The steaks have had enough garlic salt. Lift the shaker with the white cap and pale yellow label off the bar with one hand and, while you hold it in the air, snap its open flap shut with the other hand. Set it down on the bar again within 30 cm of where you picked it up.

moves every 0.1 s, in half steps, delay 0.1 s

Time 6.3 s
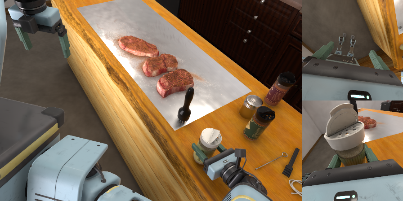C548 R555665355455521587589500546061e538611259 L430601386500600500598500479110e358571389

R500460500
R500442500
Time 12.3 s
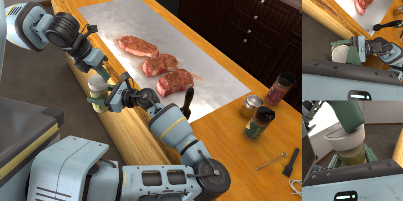C548 R456650392407522529530500595061e547644311 L470630394545588514577470444000e371596400

L496488499
R510486502 L494460498
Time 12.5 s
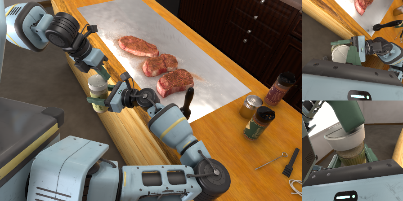C548 R456650392407521529530500595061e547644311 L470630394545588514577470444000e371596401

R526492493500506500500 L488438498e497468486
R543500482499510502500 L477434498499500502540e485464488
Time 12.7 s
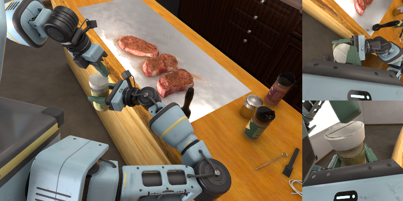C548 R457649393407521530531500595061e548644311 L469625394544589514578471444000e372594400

R564500473500514500500 L458446497500500500540
R581500469500518500500 L443462497500500500540
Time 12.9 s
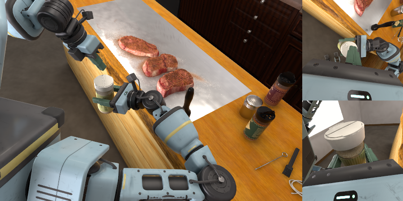C548 R463649390408521535535500594061e549641305 L466618393543589514578471444006e370590398

R592502467500522500500 L432474497500500500540
R598500463500522500500 L432474497500500500540
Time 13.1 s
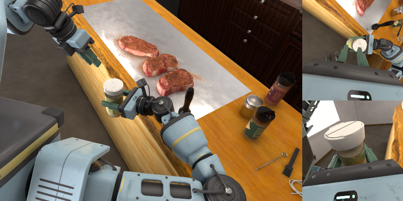C548 R472649387411521542543500591061e550634295 L460615393543589514578471444035e365589399

R601498462500522500500e480406419 L432476497500500500540
R602500462500522500500e474428423 L437478497499500502540
